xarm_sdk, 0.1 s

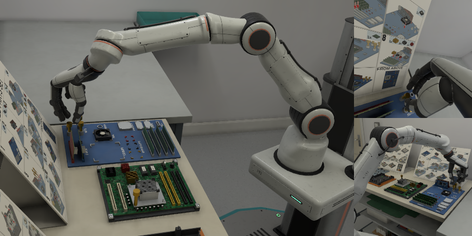R 694 -432 77, -4 1 -100, 42 -91 -2, 22, tips 21 45 177, 34 88 178, 9 88 178, -14 57 94, -30 55 85. Base. Camera 1209 690 791, -56 -66 -49, -80 60 11
arm.set_servo_cartesian([694.4, -431.7, 77.2, -178.8, 1.7, 25.1])
arm.set_gripper_position(135)
arm.move_thumb(21.3, 45.1, 176.8)
arm.move_index(34.0, 88.1, 178.1)
arm.move_middle(8.8, 87.8, 178.0)
arm.move_ring(-14.0, 57.1, 93.5)
arm.move_little(-30.0, 55.5, 84.5)
base.move(0.0, 0.0, 0.0)

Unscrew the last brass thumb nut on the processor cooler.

arm.set_servo_cartesian([695.2, -415.6, 104.9, -179.2, 1.6, 22.6])
arm.move_thumb(21.5, 44.8, 176.8)
arm.move_index(34.1, 88.0, 178.1)
arm.move_middle(8.8, 88.2, 178.0)
arm.move_ring(-14.4, 56.8, 92.7)
arm.move_little(-29.5, 55.4, 84.5)
